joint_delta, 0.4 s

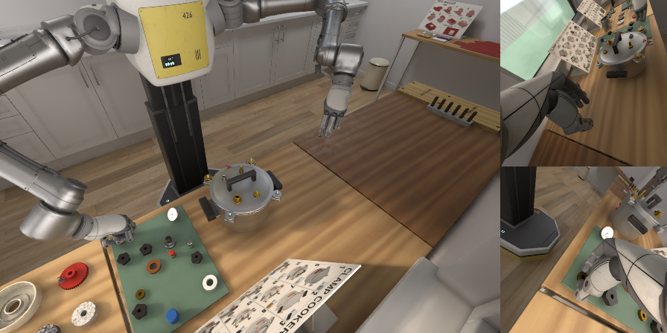R joints 26 81 -57 106 107 -48 -75, 438 -441 14, -1 -11 -99, 3 99 -11, 8, tips 17 34 123, 18 68 125, 7 47 80, -11 43 71. L joints 71 80 -82 118 89 -35 -2, 602 270 232, 0 0 -100, -57 82 0, 32, tips 15 -27 135, 26 -74 136, 7 -75 136, -11 -43 71. Torso joints 802. Base. Camera 956 -342 703, -55 44 -71, 61 79 2

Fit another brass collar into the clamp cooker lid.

R501505502505501499503492t501507498i501494497m500500497r500500497 L500500500500501500500499t500500500m500500500r500500500 B500500500
